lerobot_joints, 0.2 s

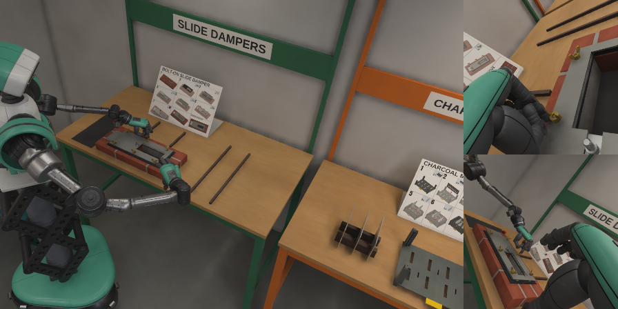R joints 48 54 -42 57 -39 95 85, 474 -300 239, -1 65 -76, 0 76 65, 96, tips 15 -8 124, 21 102 125, 4 103 125, -13 103 121, -27 98 105. L joints 19 37 -32 92 39 -32 8, 555 169 69, 27 -20 -94, -89 33 -32, 0, tips 21 -44 80, 17 -49 125, 6 -44 75, -10 -40 66, -22 -39 59. Torso joints 350. Base. Camera 120 -1430 1397, 39 64 -66, 88 -46 8
{"right_j1.pos": 48.1, "right_j2.pos": 54.0, "right_j3.pos": -41.8, "right_j4.pos": 57.4, "right_j5.pos": -38.8, "right_j6.pos": 95.4, "right_j7.pos": 84.5, "right_grip.pos": 100, "right_thumb_x.pos": 15.2, "right_thumb_y.pos": -8.1, "right_thumb_z.pos": 124.2, "right_index_x.pos": 20.8, "right_index_y.pos": 102.3, "right_index_z.pos": 125.3, "right_middle_x.pos": 4.4, "right_middle_y.pos": 102.9, "right_middle_z.pos": 125.2, "right_ring_x.pos": -12.5, "right_ring_y.pos": 103.0, "right_ring_z.pos": 121.2, "right_little_x.pos": -27.2, "right_little_y.pos": 98.3, "right_little_z.pos": 105.4, "left_j1.pos": 19.1, "left_j2.pos": 37.4, "left_j3.pos": -32.2, "left_j4.pos": 92.4, "left_j5.pos": 39.2, "left_j6.pos": -32.4, "left_j7.pos": 7.7, "left_grip.pos": 0, "left_thumb_x.pos": 21.0, "left_thumb_y.pos": -43.8, "left_thumb_z.pos": 80.3, "left_index_x.pos": 17.0, "left_index_y.pos": -48.6, "left_index_z.pos": 124.8, "left_middle_x.pos": 6.0, "left_middle_y.pos": -43.7, "left_middle_z.pos": 74.6, "left_ring_x.pos": -9.5, "left_ring_y.pos": -39.9, "left_ring_z.pos": 66.1, "left_little_x.pos": -22.4, "left_little_y.pos": -39.1, "left_little_z.pos": 59.5, "t1.pos": 349.5, "forward.pos": 0.0, "left.pos": 0.0, "turn_left.pos": 0.0}

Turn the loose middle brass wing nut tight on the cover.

{"right_j1.pos": 48.2, "right_j2.pos": 53.9, "right_j3.pos": -41.8, "right_j4.pos": 57.2, "right_j5.pos": -38.8, "right_j6.pos": 95.5, "right_j7.pos": 84.5, "right_grip.pos": 100, "right_thumb_x.pos": 15.2, "right_thumb_y.pos": -8.2, "right_thumb_z.pos": 124.1, "right_index_x.pos": 20.8, "right_index_y.pos": 102.3, "right_index_z.pos": 125.3, "right_middle_x.pos": 4.4, "right_middle_y.pos": 103.5, "right_middle_z.pos": 125.2, "right_ring_x.pos": -12.5, "right_ring_y.pos": 103.7, "right_ring_z.pos": 122.0, "right_little_x.pos": -28.0, "right_little_y.pos": 101.5, "right_little_z.pos": 103.3, "left_j1.pos": 25.2, "left_j2.pos": 40.9, "left_j3.pos": -38.8, "left_j4.pos": 88.2, "left_j5.pos": 56.4, "left_j6.pos": -29.2, "left_j7.pos": -5.7, "left_grip.pos": 0, "left_thumb_x.pos": 21.0, "left_thumb_y.pos": -43.9, "left_thumb_z.pos": 80.1, "left_index_x.pos": 16.1, "left_index_y.pos": -53.0, "left_index_z.pos": 125.6, "left_middle_x.pos": 6.0, "left_middle_y.pos": -43.7, "left_middle_z.pos": 74.5, "left_ring_x.pos": -9.5, "left_ring_y.pos": -39.9, "left_ring_z.pos": 66.0, "left_little_x.pos": -22.4, "left_little_y.pos": -39.1, "left_little_z.pos": 59.4, "t1.pos": 349.5, "forward.pos": 0.1, "left.pos": 0.1, "turn_left.pos": 0.0}
